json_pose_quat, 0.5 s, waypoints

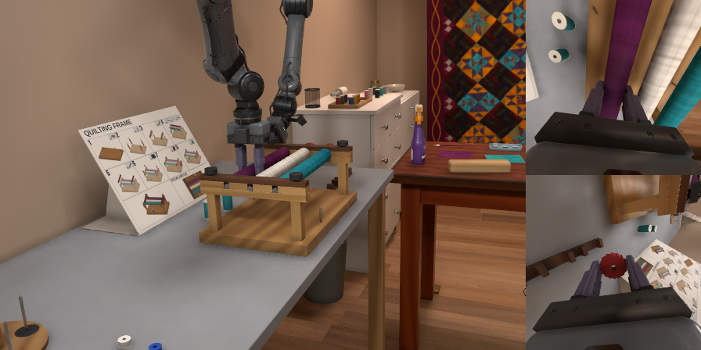R 128 -251 893, 40 66 -64, 33 55 77, 46. L 210 132 943, 0 0 -100, -86 52 0, 35. Base. Camera 293 1357 1262, -9 -96 -26, -99 11 -6
{"right": {"position": [0.128, -0.251, 0.893], "rotation": [0.116, 0.242, 0.872, 0.409], "gripper": 0.046}, "left": {"position": [0.210, 0.132, 0.943], "rotation": [0.001, -0.492, 0.870, 0.000], "gripper": 0.035}, "base": [0.000, 0.000, 0.000]}

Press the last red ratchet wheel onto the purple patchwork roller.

{"right": {"position": [0.065, -0.146, 0.931], "rotation": [0.178, 0.198, 0.716, 0.646], "gripper": 0.036}, "left": {"rotation": [0.001, -0.492, 0.871, 0.001], "gripper": 0.000}}
